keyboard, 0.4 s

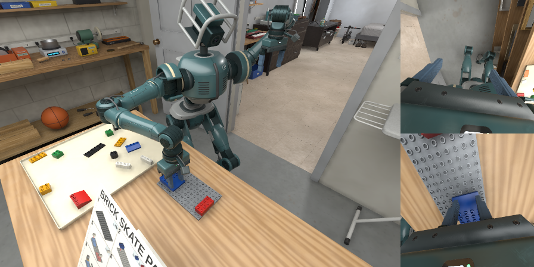R -94 592 490, -1 100 -1, -70 -1 -72, 38. L 320 305 921, 0 100 0, -85 0 -52, 110. Base. Camera 626, 0 60 80, 100 0 0

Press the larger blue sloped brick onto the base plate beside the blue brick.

R> a31 r47 s6 k1 e9 z44
